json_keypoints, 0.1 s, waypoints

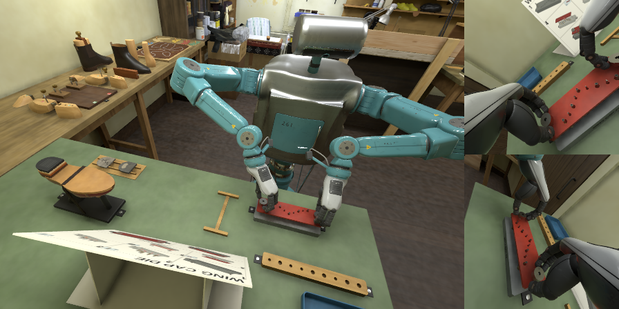R 508 -82 916, 0 0 -100, 74 67 -1, 28, tips 15 25 124, 24 68 125, 6 69 125. L 510 97 917, 0 0 -100, -100 -3 0, 28, tips 15 -26 124, 24 -68 125, 7 -68 125. Base. Camera 939 -107 1478, -73 -15 -66, -25 97 6
{"right": {"points": [508.2, -81.3, 1036.2, 489.6, -97.8, 916.3, 525.7, -65.4, 916.0], "thumb": [15.0, 25.0, 124.2], "index": [24.1, 68.1, 125.0], "middle": [6.1, 68.8, 125.0]}, "left": {"points": [509.8, 96.9, 1037.5, 486.4, 96.4, 917.4, 534.0, 97.9, 917.6], "thumb": [14.9, -25.6, 124.0], "index": [24.5, -68.4, 125.4], "middle": [6.7, -68.1, 124.6]}, "base": [0.0, 0.0, 0.000]}

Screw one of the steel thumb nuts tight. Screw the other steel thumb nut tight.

{"right": {"points": [508.9, -80.8, 1036.2, 495.6, -101.8, 916.4, 521.3, -60.7, 916.1], "thumb": [14.8, 25.0, 124.1], "index": [24.1, 68.2, 125.0], "middle": [6.0, 68.9, 125.0]}, "left": {"points": [509.9, 96.8, 1037.5, 487.5, 89.6, 917.4, 532.9, 104.6, 917.6], "thumb": [14.7, -25.2, 124.1], "index": [24.5, -68.6, 125.4], "middle": [6.7, -68.5, 124.6]}, "base": [-0.1, -0.1, 0.000]}
